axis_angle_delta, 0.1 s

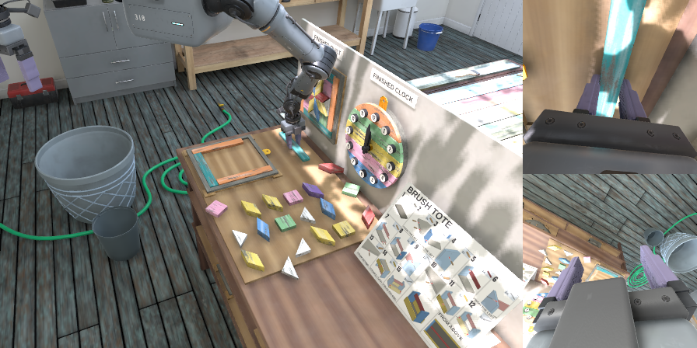R 529 -77 635, 0 0 -100, 0 -100 0, 94. L -318 306 37, -7 6 -100, -75 66 9, 33. Base. Camera 1057 757 1034, -71 -31 -63, -41 91 1

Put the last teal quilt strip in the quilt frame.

right position: 0.0 0.0 0.0
left position: 0.3 -0.4 2.7; rotation: -0.16 -0.95 -0.28 0.1; gripper: 2.1
base: 0.0 0.0 0.0
